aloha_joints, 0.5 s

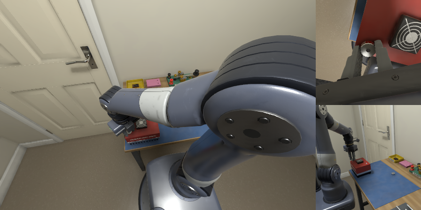R joints -48 9 110 0 61 -167, 269 228 115, 1 0 -100, 57 -82 1, 24. Torso joints 408. Base. Camera 13 141 624, 60 -10 -80, -17 -99 0
[-0.833, 0.160, 1.912, -0.009, 1.066, -2.914, 0.22, 0.408, 0.000, 0.000, 0.000]

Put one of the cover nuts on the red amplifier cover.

[-0.833, 0.168, 1.920, -0.009, 1.051, -2.914, 0.17, 0.408, 0.000, 0.000, 0.000]
